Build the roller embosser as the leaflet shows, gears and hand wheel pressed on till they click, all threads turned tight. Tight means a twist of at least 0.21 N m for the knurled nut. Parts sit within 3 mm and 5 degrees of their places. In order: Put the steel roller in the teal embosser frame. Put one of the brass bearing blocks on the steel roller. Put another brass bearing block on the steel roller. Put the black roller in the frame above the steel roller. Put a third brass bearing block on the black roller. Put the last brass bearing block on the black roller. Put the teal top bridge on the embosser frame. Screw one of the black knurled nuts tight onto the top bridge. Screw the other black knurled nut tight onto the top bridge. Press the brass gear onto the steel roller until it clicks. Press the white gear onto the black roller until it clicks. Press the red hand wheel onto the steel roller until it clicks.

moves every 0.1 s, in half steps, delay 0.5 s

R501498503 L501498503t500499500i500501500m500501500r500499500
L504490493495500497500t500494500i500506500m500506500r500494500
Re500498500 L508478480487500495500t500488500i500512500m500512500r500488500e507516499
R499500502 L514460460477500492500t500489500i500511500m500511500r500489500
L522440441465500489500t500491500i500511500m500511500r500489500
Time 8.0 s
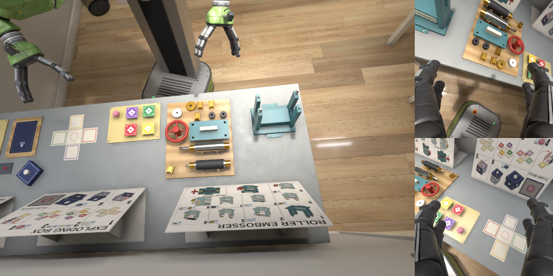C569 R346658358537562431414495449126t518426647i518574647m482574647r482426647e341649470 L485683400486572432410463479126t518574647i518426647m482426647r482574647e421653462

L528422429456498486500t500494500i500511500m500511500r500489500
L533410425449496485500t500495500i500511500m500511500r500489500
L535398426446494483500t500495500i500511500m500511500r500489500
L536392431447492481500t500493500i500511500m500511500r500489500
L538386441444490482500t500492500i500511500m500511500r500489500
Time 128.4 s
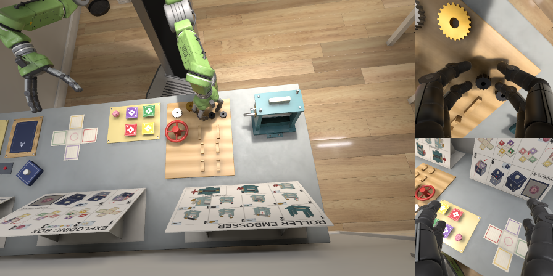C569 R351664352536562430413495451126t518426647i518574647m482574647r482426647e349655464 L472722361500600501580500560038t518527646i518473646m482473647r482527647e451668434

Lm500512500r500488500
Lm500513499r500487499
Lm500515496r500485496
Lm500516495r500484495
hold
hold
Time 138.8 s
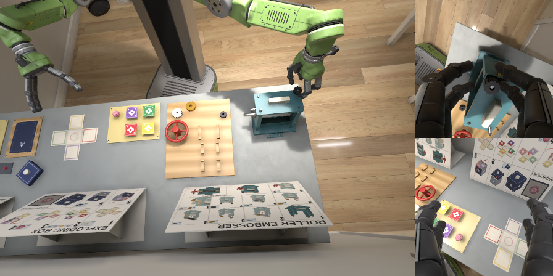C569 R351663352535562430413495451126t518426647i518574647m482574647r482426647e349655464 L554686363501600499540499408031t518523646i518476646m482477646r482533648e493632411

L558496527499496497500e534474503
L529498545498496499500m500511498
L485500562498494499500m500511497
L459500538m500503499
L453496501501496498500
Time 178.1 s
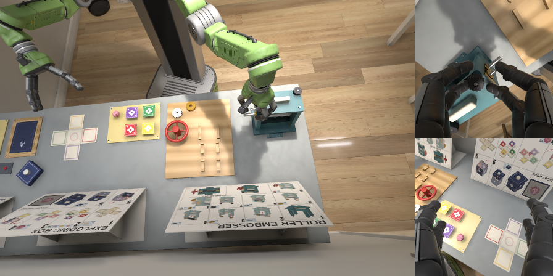C569 R352663352535562430413495451126t518426647i518574647m482574647r482426647e349657463 L514686341500600500424500565031t519524646i518476646m482468648r482513644e476652403

L548498548499496497500
L510498552m500499500r500490499
L463498549500498500500r500490498
L448500519502496501500r500497499
L458496481r500501500
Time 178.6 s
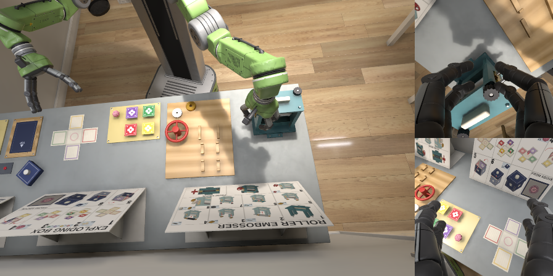C569 R351664352535562430413495452126t518426647i518574647m482574647r482426647e348657464 L518686335499600500423499563031t519524646i518477646m482477646r482529647e480649397

L459498462500498500500
L455498455500498500500
L492500454500496500500m500510498
L537498456m500511498
L548496488497496501500m500503500
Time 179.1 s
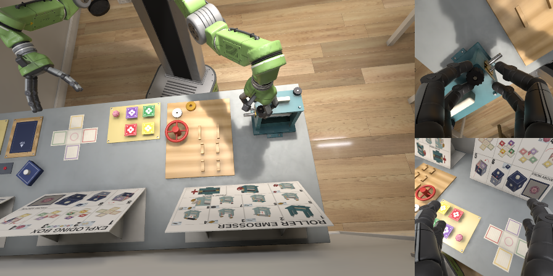C569 R351663352536562430413495451126t518426647i518574647m482574647r482426647e349657463 L517686344500600500421500561032t519524646i518476647m482476646r482522646e477652405

L536496527
L537498547498496499500
L541496552501496498500m500499500
L507498553r500489498
L468498551501498498500r500481497
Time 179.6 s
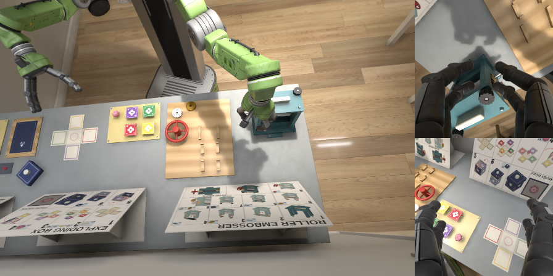C569 R351664352536562430413495452126t518426647i518574647m482574647r482426647e348657463 L515687333500600501419500559031t519524646i518476646m482477646r482524646e478649396

L455500518r500488498
L466498479500498500500r500498500
L463498457
L456498454500498500500r500502500
L493500452500498500500m500508499
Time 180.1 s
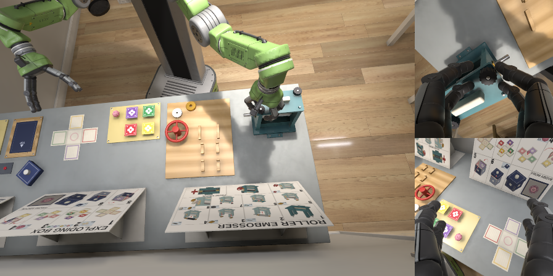C569 R351664352536562430413495451126t518426647i518574647m482574647r482426647e348657464 L520686343499600500417500556031t519524646i518476646m482477646r482528647e481651401

L538498459500496500500m500510498r500501500
L551494492m500503499
L536496531497496501500
L535498551498496499500
L538496554499496497500
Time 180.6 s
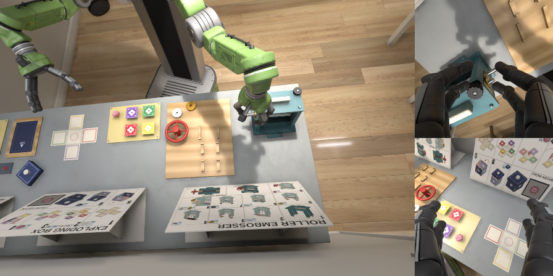C569 R352663352535562430413495451126t518426647i518574647m482574647r482426647e349657463 L513686338500600500416500554031t519524646i518476646m482469648r482523646e476651400

L503496553r500490498
L464498547501498498500m500499501r500482497
L454502513r500489498
L470498479502498501500r500498500
L495498466
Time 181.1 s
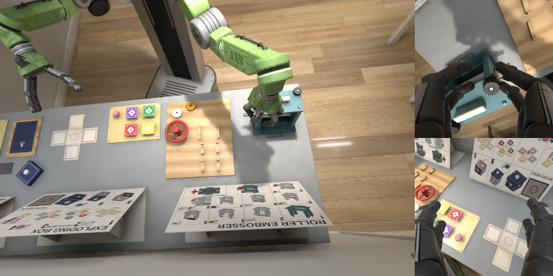C569 R351664352535562430413495452126t518426647i518574647m482574647r482426647e348657464 L520687337499600500414499551031t519524646i518476646m482477646r482532648e481649398

L507496472
L506494483m500502499r500501500
L502492496
L500492504498500499500
L499494506
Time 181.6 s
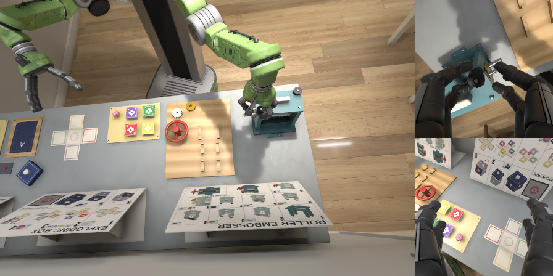C569 R351663352536562430413495451126t518426647i518574647m482574647r482426647e349657463 L517686342500600500412500548032t519524646i518476646m482475647r482522646e477652403

hold
hold
Lm500489500r500511500
Lm500480502r500520502
Lm500480502r500520502
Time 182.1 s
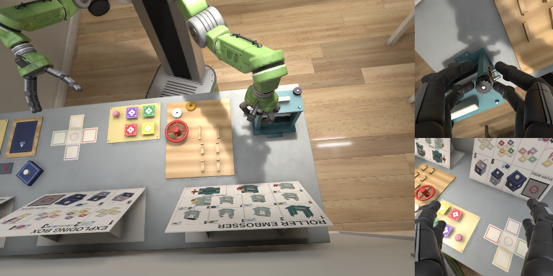C569 R351664352535562430413495451126t518426647i518574647m482574647r482426647e348657463 L518686338499600500412499548031t519524646i518476646m482477646r482523646e479650399

Lm500481500r500519500
Lm500485500r500516500
Lm500488500r500512500
Lm500491500r500509500
Lm500492500r500508500
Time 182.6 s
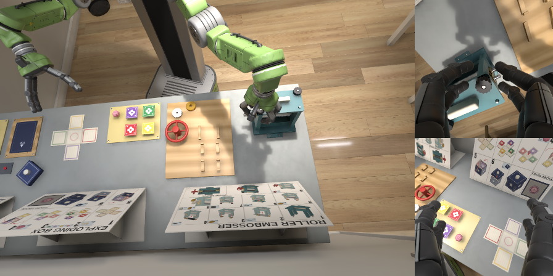C569 R351664352536562430413495451126t518426647i518574647m482574647r482426647e348657463 L518686338500600500412500548031t519524646i518476646m482463648r482537648e479650399

Lm500493500r500507500
Lm500493500r500507500
Lm500493499r500507499
Lm500493499r500507499
Lm500494499r500507499
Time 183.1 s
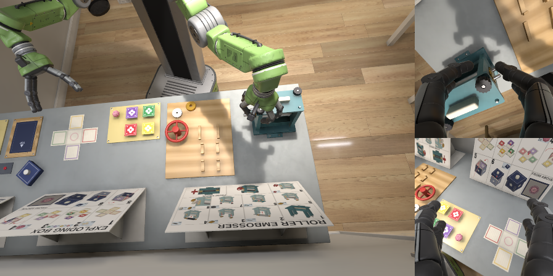C569 R351663352536562430413495451126t518426647i518574647m482574647r482426647e348657463 L518686339500600500412500548031t519524646i518476646m482443648r482557648e479650399

Lm500494499r500506499
L498496504
hold
Lm500499500
hold
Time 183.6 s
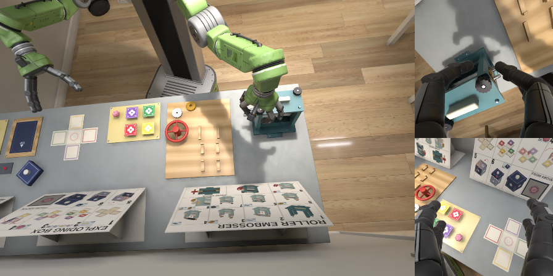C569 R351663352536562430413495451126t518426647i518574647m482574647r482426647e348657463 L518686339500600500412500548031t519524646i518476646m482433648r482568648e479650399

hold
L505498513
L512498526501498498500
L518498536
L519500538500500500500
L514502529
L508504515
L504504504
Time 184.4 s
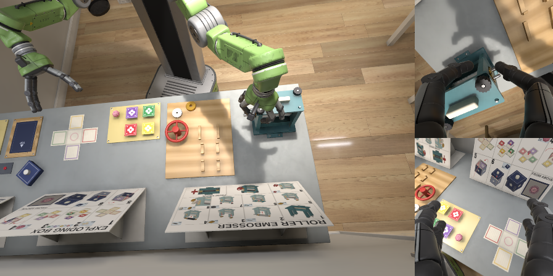C569 R351664352536562430413495451126t518426647i518574647m482574647r482426647e348657463 L518685339500600500412500548031t519524646i518476646m482426647r482574647e479650400

L504500500
hold
hold
hold
Lt500499500i500512500
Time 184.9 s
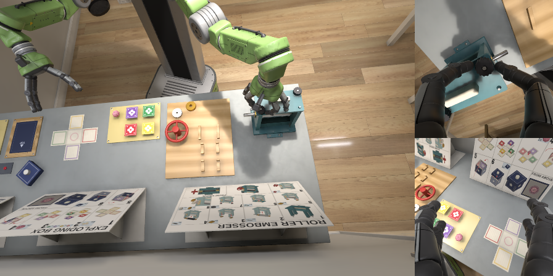C569 R351663352536562430413495451126t518426647i518574647m482574647r482426647e348657463 L522686346500600500412500548031t519524646i518476646m482426647r482574647e479651404

L499498502t500480498i500518494
Lt500471488i500518493
Lt500489499i500518492
Lt500471488i500518492
Lt500467480
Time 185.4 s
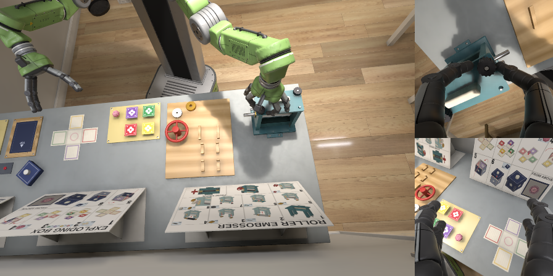C569 R351663352536562430413495451126t518426647i518574647m482574647r482426647e348657463 L523687346500600500412500548031t519524646i518477646m482426647r482574647e480651404

Lt500466479
hold
Li500522491
Lt500470482i500524490
hold
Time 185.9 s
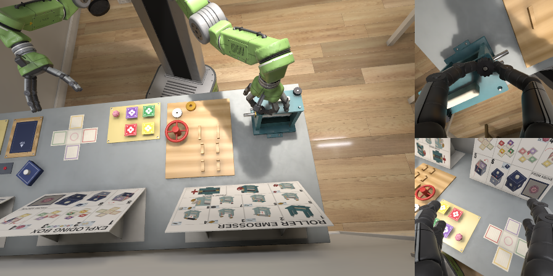C569 R351663352536562430413495451126t518426647i518574647m482574647r482426647e348657463 L522687346500600500412500548020t518519648i518483646m482426647r482574647e480651404

hold
L498494504
L489492508
Re500502500 L492494507498512499500e490490511
L500494504498530499500
L503494504499540502500
L504492502499540502500
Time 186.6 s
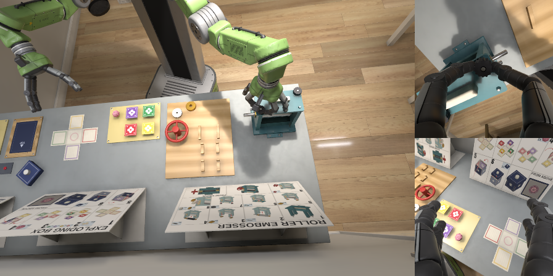C569 R351663352536562430413495451126t518426647i518574647m482574647r482426647e348657463 L522687346500600500412500548019t518516646i518481646m482426647r482574647e479652404

L504494500500540500500t499475484i500529489
L504494500500538500500i500530489
L502494501499526502500
Lt499476485
hold
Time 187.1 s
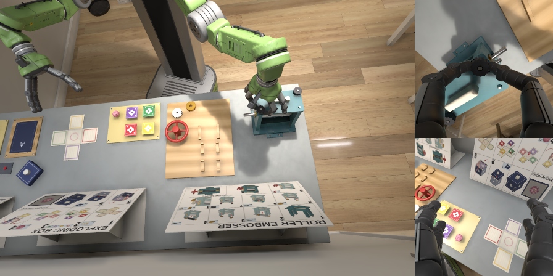C569 R351663352535562430413495451126t518426647i518574647m482574647r482426647e349657463 L521687347501600500422501562020t519511644i518476646m482426647r482574647e478650406

hold
L499494502502516501500
Re501502498 L501494498504528502500e504478493
L501494498504534502500
L500494500502530501500
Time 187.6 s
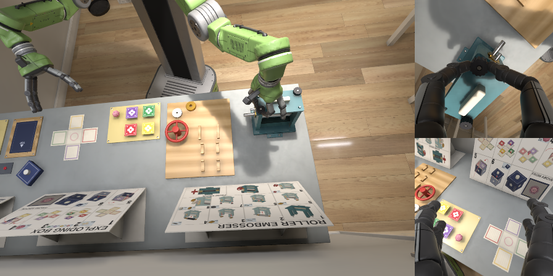C569 R351664352535562430413495451126t518426647i518574647m482574647r482426647e348657463 L522687347500600499439501579020t519511644i518475647m482426647r482574647e479649406

L500494500500520500500
hold
hold
L497496501499518502500
L501496498498534504500
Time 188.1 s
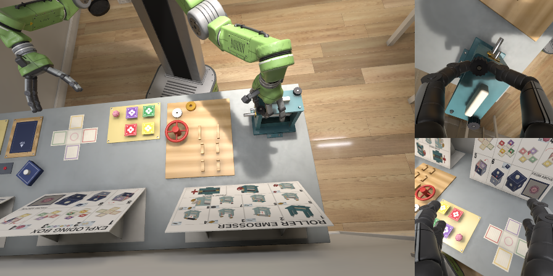C569 R351663352535562430413495451126t518426647i518574647m482574647r482426647e348657463 L523686346500600501452499588020t519511644i518475647m482426647r482574647e479647405

L501496498500542504500
L499494497501540503500
L498494499500526500500
L497494501500512500500
hold
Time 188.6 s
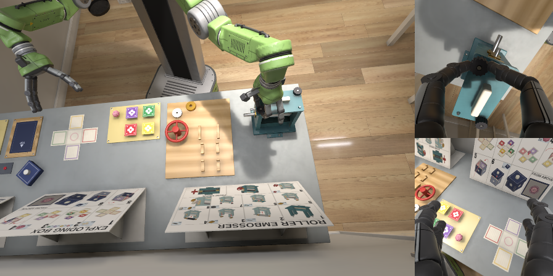C569 R351664352535562430413495451126t518426647i518574647m482574647r482426647e348657463 L523686346501600500463500593020t520511644i518475647m482426647r482574647e479647405

hold
Lt499494496i500508498
Lt500516500i500487500
Lt500517499
L496498503t500517498i500486499
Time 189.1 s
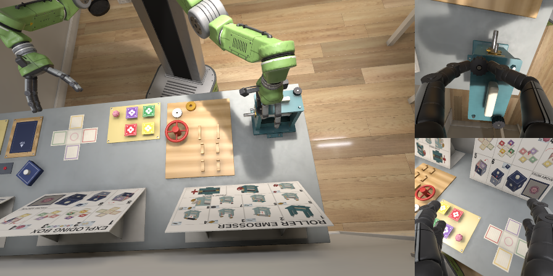C569 R351664352535562430413495451126t518426647i518574647m482574647r482426647e348657463 L524686345500600500486500599020t520511644i518474647m482426647r482574647e480645405

Lt499504501i500497499
Lt499496503i500503500
Li500506500
Lt499496502
hold
hold
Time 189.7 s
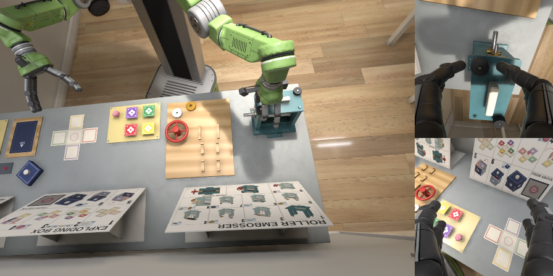C569 R351664352536562430413495452126t518426647i518574647m482574647r482426647e348657463 L524686345500600500487500599049t520527643i518463647m482426647r482574647e480645404

hold
Re500512491 L498478504
L498458504
L499436502
L499428502
L498434504
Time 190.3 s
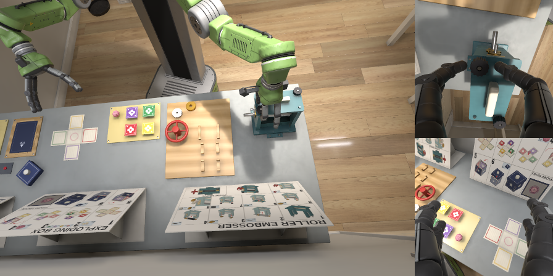C569 R351664352536562430413495451126t518426647i518574647m482574647r482426647e348657463 L524686345499600500487500599040t518523646i518467647m482426647r482574647e480645404

L498452504
L498474504
hold
hold
L491500500499510497500t500518501i500489500m500519502r500482502
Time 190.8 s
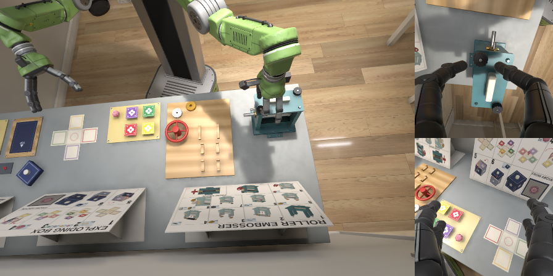C569 R351663352536562430413495451126t518426647i518574647m482574647r482426647e348659462 L524675345500600500487500599040t518523646i518467647m482426647r482574647e481638403

L482500500496520494500t500527500i500483500m500524500r500476500
L470502498495532493500t500528500i500480500m500514499r500486499
L462502497494542490500t500520499i500483499m500499498r500501498
L453506495491550487500
L449506495490554484500i500494500
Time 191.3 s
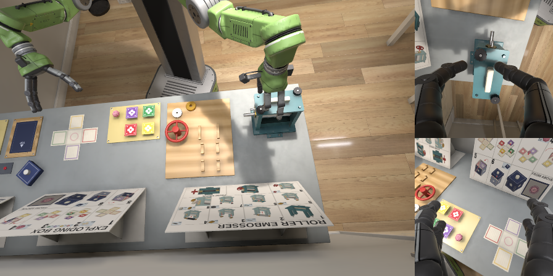C569 R351664352536562430413495451126t518426647i518574647m482574647r482426647e348659462 L524669345499600500487500599040t518523646i518467647m482426647r482574647e481633403

L447506494490558484500i500498500e460530527
L447506494492558485500e461524530
L449508495491558487500
L449508495491558487500
L450508493490558484500
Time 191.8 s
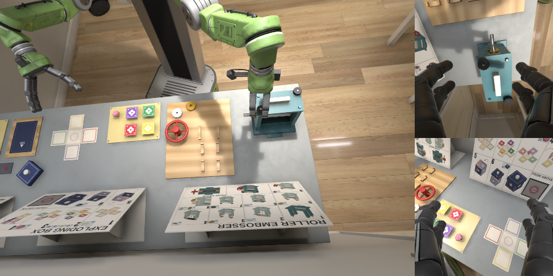C569 R351663352535562430413495451126t518426647i518574647m482574647r482426647e348659462 L516670343507600494518505598098t518558647i518443646m482443647r482558647e474639407

L450508493490558484500
L449510495494558486500
L449508495496558485500
L451510496497558483500
L451512496500558482500
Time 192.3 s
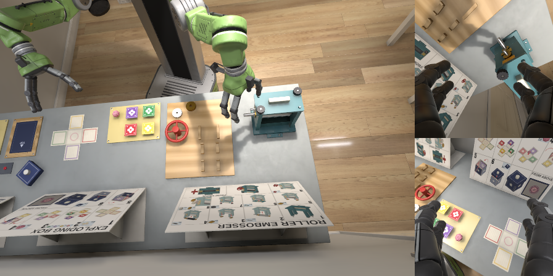C569 R351664352536562430413495451126t518426647i518574647m482574647r482426647e348659462 L505672341513597482561507579101t518559646i518441646m482441646r482559646e464647415

L451512496502558483500
L452512494503558481500
L453512495503558481500
L451512496503558481500
L453510497502558483500
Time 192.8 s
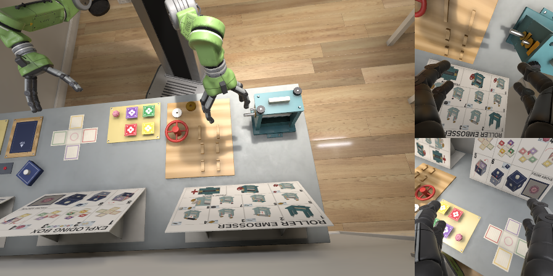C569 R351664352536562430413495451126t518426647i518574647m482574647r482426647e348659462 L490675338514594468595497531101t518559646i518441646m482441646r482559646e457652422

L453512497502558483500
L453512497503558481500
L452514498503558481500
L453514501503558481500
Re500502500 L454516506502558483500e490496515
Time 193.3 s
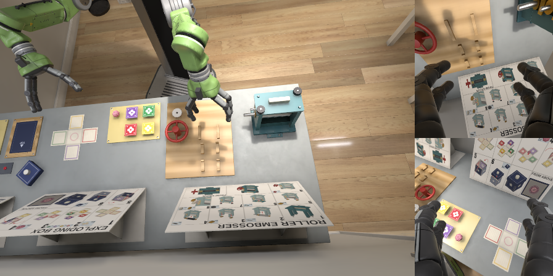C569 R351664352536562430413495451126t518426647i518574647m482574647r482426647e348659462 L478678336511592463596480479101t518559646i518441646m482441646r482559646e453654426

L454516508503558484500
L454516511504558482500
L454516511504558482500
L454516511504558482500
L454516511504558482500
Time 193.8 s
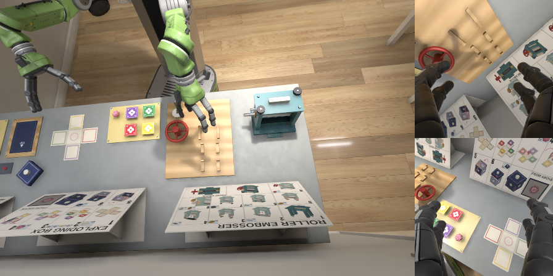C569 R351664352536562430413495451126t518426647i518574647m482574647r482426647e348659462 L465682335507592461568467434101t518559646i518441646m482441646r482559646e450655429

L454518511504558482500
L454522511504558482500
L454530511503554484500
L464552509500544487500
L474572507498532490500
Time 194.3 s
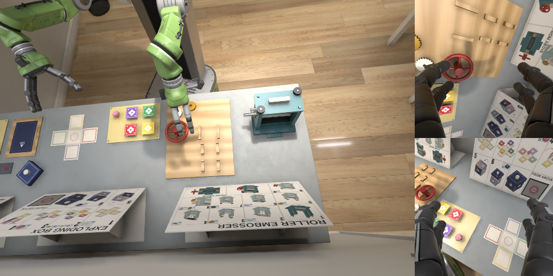C569 R351663352536562430413495451126t518426647i518574647m482574647r482426647e348659462 L453687337502593463519463409101t518559646i518441646m482441646r482559646e448655433

L486566506498518495500
L494548504498508499500
L501524503
L501508503
hold
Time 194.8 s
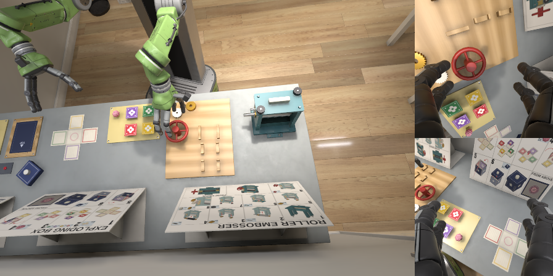C569 R351663352536562430413495451126t518426647i518574647m482574647r482426647e348659462 L442693339499594466472467410101t518559646i518441646m482441646r482559646e446656435

hold
hold
hold
L502498501
L503500499
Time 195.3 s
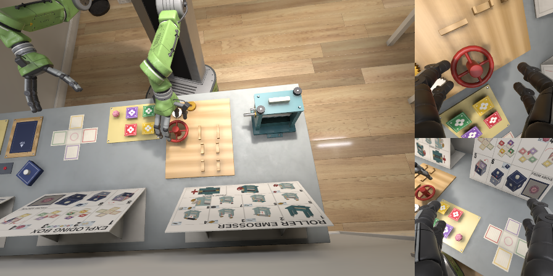C569 R351664352536562430413495451126t518426647i518574647m482574647r482426647e348659462 L440706340498594465460467414101t518559646i518441646m482441646r482559646e446659438

hold
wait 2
L499504502507500499500
L499512502519500498500
L500520500532500498500
L500526500539498497500
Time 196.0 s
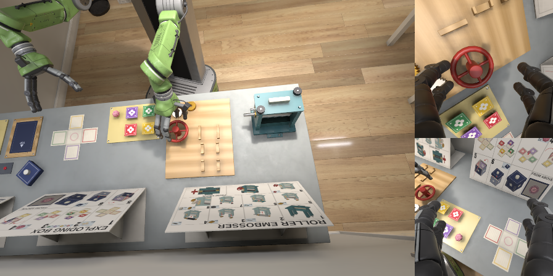C569 R351664352536562430413495451126t518426647i518574647m482574647r482426647e348659462 L440706339498594465460467414101t518559646i518441646m482441646r482559646e446659437

L500534500538498499500
L500540500532500498500
L501538503519500498500
L500532504
L500520504
